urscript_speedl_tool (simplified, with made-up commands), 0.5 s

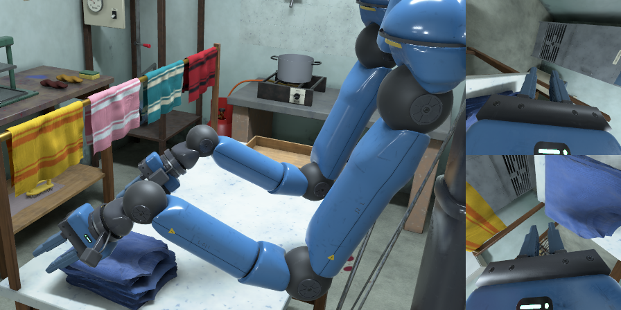R -219 573 1049, -76 60 -26, 64 76 -10, 22. L -312 558 795, -81 58 6, -57 -81 12, 28. Base. Camera 759, 2 39 92, 100 -5 0

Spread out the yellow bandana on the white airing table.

right: speedl(in_tool([0.019, -0.032, -0.015, 0.39, -0.14, -0.15]), a=5)
right: rq_move(179)
left: speedl(in_tool([-0.038, 0.028, 0.006, -0.35, 0.03, -0.04]), a=5)
left: rq_move(168)
set_base([0.000, 0.000, 0.000])
